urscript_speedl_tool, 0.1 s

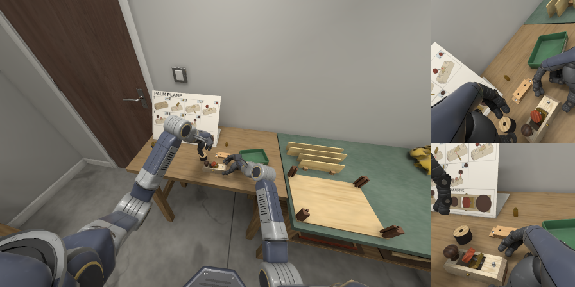R 49 587 449, -66 74 13, 18 0 98, 55, tips 15 12 124, 24 81 126, 6 81 125, -10 41 62, -21 39 56. L -49 484 463, 0 100 1, -52 1 -85, 31, tips 15 -24 125, 23 -70 125, 7 -70 125, -10 -41 64, -21 -38 59. Base. Head 6 43. Camera 625, 0 68 73, 100 0 0

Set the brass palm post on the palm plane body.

speedl(in_tool([0.076, -0.003, -0.139, 0.00, 0.00, 0.00]), a=5) # right
rq_move(110) # right
set_thumb([0.000, 0.000, 0.000]) # right
set_index([0.000, 0.000, 0.000]) # right
set_middle([0.000, 0.000, 0.000]) # right
set_ring([-0.001, 0.001, 0.010]) # right
set_little([0.000, 0.000, 0.000]) # right
speedl(in_tool([0.003, -0.003, -0.049, 0.00, 0.00, 0.00]), a=5) # left
rq_move(174) # left
set_thumb([0.000, 0.000, 0.000]) # left
set_index([0.000, 0.000, 0.000]) # left
set_middle([0.000, 0.000, 0.000]) # left
set_ring([0.000, 0.000, 0.000]) # left
set_little([0.000, 0.000, 0.000]) # left
set_base([0.000, 0.000, 0.00])
set_head([0.00, 0.00])
